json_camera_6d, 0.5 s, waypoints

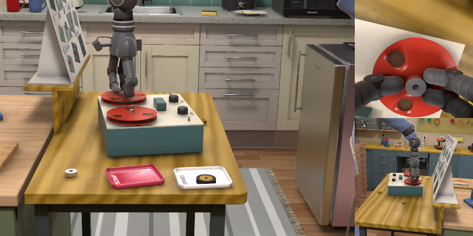R -147 -64 1628, -2 96 29, -36 -28 89, 25, tips 0 -25 158, 15 22 160, -15 22 160. Base. Camera 512, 2 -96 -29
{"arm": {"position": [-0.147, -0.064, 1.628], "rotation": [-0.933, 0.087, -0.348, -0.359, -0.280, 0.891], "gripper": 0.025, "thumb": [0.000, -0.025, 0.158], "index": [0.015, 0.022, 0.160], "middle": [-0.015, 0.022, 0.160]}, "base": [0.000, 0.000, 0.000]}

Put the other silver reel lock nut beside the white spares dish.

{"arm": {"position": [-0.151, -0.066, 1.627], "rotation": [-0.788, -0.186, 0.587, 0.616, -0.221, 0.756], "gripper": 0.027, "thumb": [0.000, -0.026, 0.158], "index": [0.015, 0.024, 0.160], "middle": [-0.015, 0.024, 0.160]}, "base": [0.000, 0.000, 0.000]}
